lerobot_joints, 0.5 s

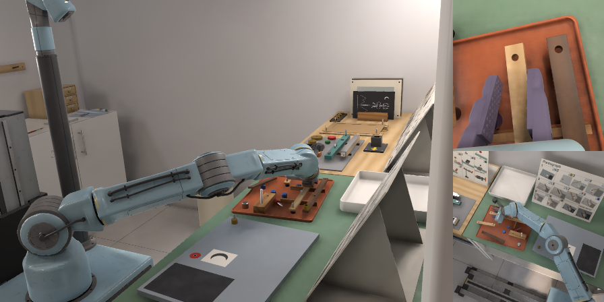R joints -38 78 55 40 -31 39 126, 489 713 26, -5 78 -62, 100 6 0, 27. Torso joints 416. Base. Camera 890 -628 559, -46 84 -28, 89 46 -7
{"j1.pos": -37.7, "j2.pos": 78.0, "j3.pos": 54.9, "j4.pos": 39.9, "j5.pos": -31.4, "j6.pos": 39.5, "j7.pos": 126.2, "grip.pos": 37, "t1.pos": 415.6, "forward.pos": 0.0, "left.pos": 0.0, "turn_left.pos": 0.0}

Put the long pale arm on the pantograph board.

{"j1.pos": -37.7, "j2.pos": 78.0, "j3.pos": 54.9, "j4.pos": 40.0, "j5.pos": -31.3, "j6.pos": 39.4, "j7.pos": 126.2, "grip.pos": 13, "t1.pos": 415.6, "forward.pos": 0.0, "left.pos": -0.2, "turn_left.pos": 0.0}
